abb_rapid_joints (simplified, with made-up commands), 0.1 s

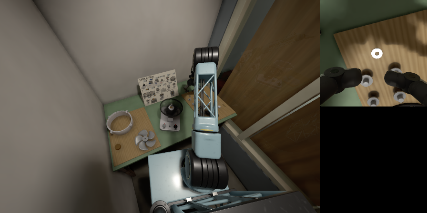R joints 14 58 -10 75 9 48 67, 821 -285 871, -2 -3 -100, -3 -100 3, 31, tips 0 -28 158, 30 125 157, 0 26 160, -30 125 157. Torso joints 554. Base. Camera 15 190 1700, 61 -10 -78, -16 -99 0
MoveAbsJ [13.9,57.9,-10.2,74.9,8.8,48.3,66.8], v10, fine, tool0;
g_MoveTo 30.7;
Set_thumb [0.0,-28.4,157.6];
Set_index [30.3,124.8,156.7];
Set_middle [0.0,25.6,159.9];
Set_ring [-30.3,124.6,157.1];
Set_torso [554.4];
Set_base [0.0,0.0,0.0];

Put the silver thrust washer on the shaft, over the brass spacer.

MoveAbsJ [14.8,61.2,-10.0,72.0,9.6,47.2,67.1], v300, fine, tool0;
g_MoveTo 30.3;
Set_thumb [0.0,-27.9,158.1];
Set_index [30.3,124.8,156.6];
Set_middle [0.0,25.7,159.9];
Set_ring [-30.3,124.5,156.9];
Set_base [0.2,0.0,0.0];
